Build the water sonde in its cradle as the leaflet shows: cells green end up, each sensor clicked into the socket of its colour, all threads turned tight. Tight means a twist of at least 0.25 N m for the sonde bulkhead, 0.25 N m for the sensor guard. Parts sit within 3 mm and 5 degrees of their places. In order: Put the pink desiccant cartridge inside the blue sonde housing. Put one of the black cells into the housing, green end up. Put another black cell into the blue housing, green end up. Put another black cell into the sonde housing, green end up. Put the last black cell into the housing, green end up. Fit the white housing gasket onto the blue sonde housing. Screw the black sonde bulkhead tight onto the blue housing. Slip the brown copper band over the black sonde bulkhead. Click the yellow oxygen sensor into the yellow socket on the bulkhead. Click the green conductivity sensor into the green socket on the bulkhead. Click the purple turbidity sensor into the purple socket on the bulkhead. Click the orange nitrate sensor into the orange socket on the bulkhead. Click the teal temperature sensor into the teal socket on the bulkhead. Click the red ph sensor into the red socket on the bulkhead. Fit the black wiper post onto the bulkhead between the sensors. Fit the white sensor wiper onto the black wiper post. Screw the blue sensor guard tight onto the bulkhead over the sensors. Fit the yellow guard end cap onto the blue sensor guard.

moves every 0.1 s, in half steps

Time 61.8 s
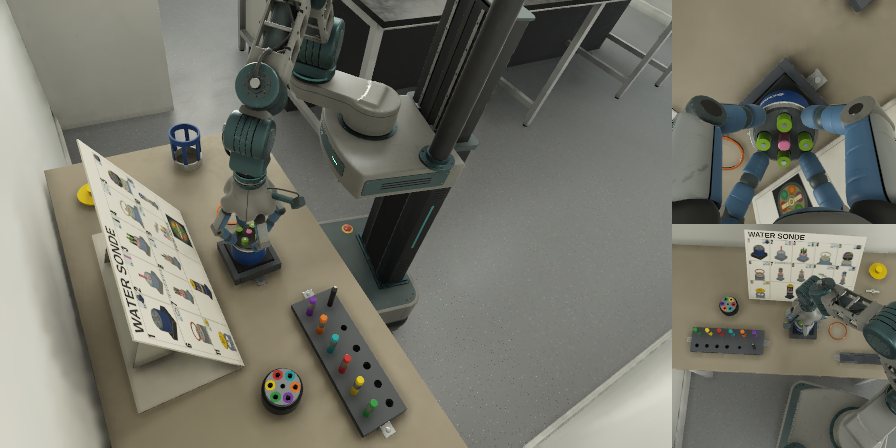C549 R483679393500600500414500448056t500462656i537500656m500537656r463500656e497569447

R500474500i519500501m500519501
R501452498500496500500t500493500i510500500m500510500
R505448484500484500500
R512458463500468500500
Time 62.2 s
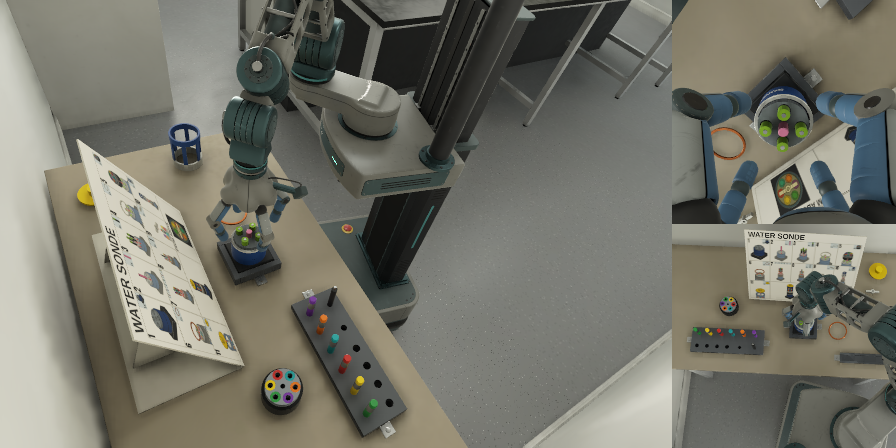C549 R483671392500600500417500444095t500443657i557500657m500557657r444500657e498566450

R522478429500442500500
R530494403500420500500
R535506391502406501500
R534512393500402500500
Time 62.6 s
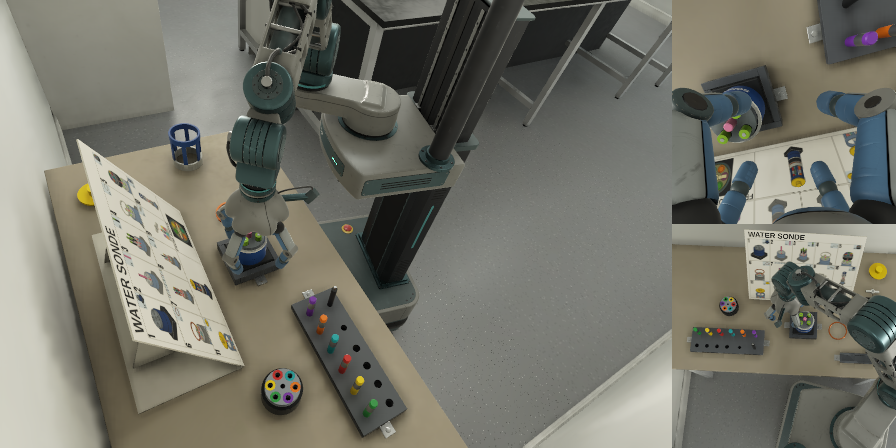C549 R488668376500600500450500413095t500443657i557500657m500557657r444500657e499570436

R532514399500402500500e511546421
R531516401497400501500
R532520404497400501500
R531522401497402501500
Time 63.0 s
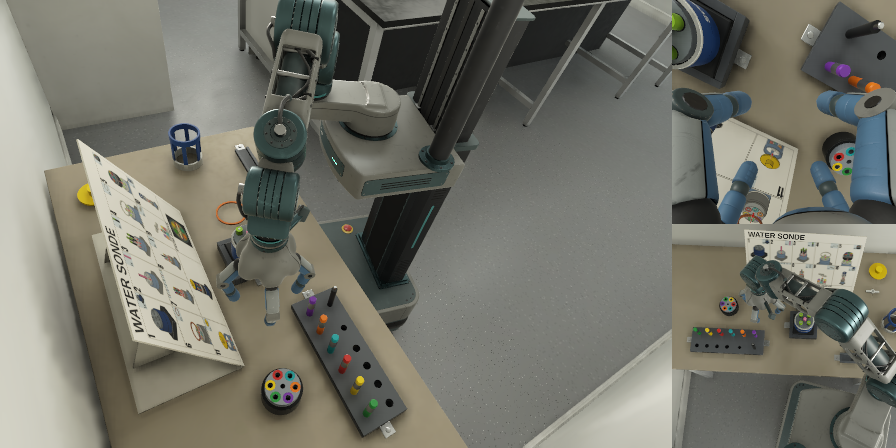C549 R497672351501600500532500405095t500443657i557500657m500557657r444500657e502580418

R532522399499402502500
R532524399499402502500
R532526399497410501500
R529524407497420501500
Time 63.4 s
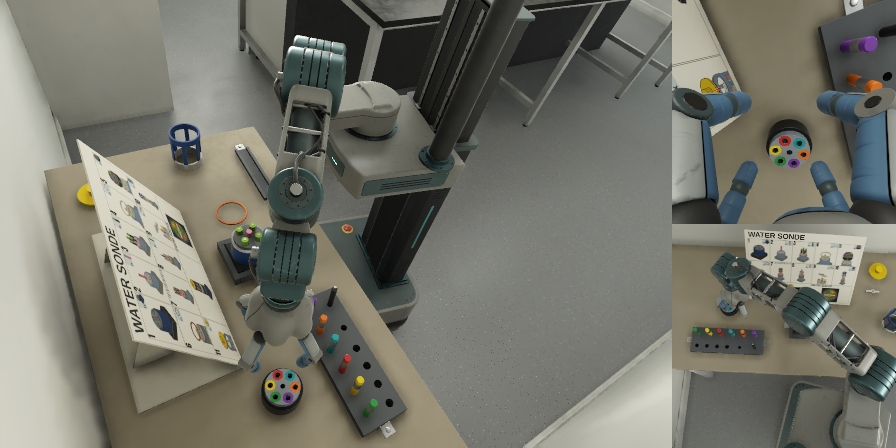C549 R504677329500600501586500449095t500443657i557500657m500557657r443500657e507592398

R524518427497440501500
R517514449497462501500
R506508473497482501500
R501502491
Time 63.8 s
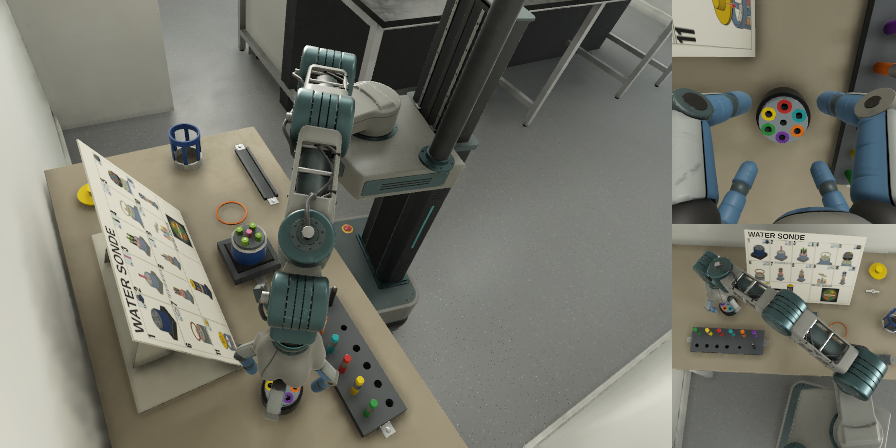C549 R508680318501600500598500479095t500443657i557500657m500557657r443500657e511600388

hold
hold
R500506500500474500500
R502514501500448500500e498516499
